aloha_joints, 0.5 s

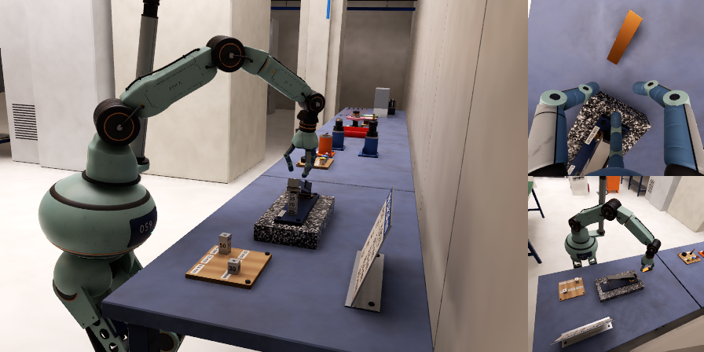R joints -41 45 69 3 60 39, 432 434 919, -10 10 -99, 99 0 -10, 56, tips 0 -36 146, 31 18 146, -31 18 146. Torso joints 266. Base. Camera 731 -1112 1298, -26 93 -25, 96 28 4
[-0.713, 0.793, 1.206, 0.059, 1.042, 0.686, 0.39, 0.000, -0.036, 0.146, 0.031, 0.018, 0.146, -0.031, 0.018, 0.146, 0.266, 0.000, 0.000, 0.000]

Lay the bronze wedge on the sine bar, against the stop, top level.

[-0.803, 0.863, 1.255, 0.177, 0.730, 0.667, 0.40, 0.000, -0.037, 0.146, 0.032, 0.018, 0.146, -0.031, 0.019, 0.146, 0.266, 0.000, 0.000, 0.000]
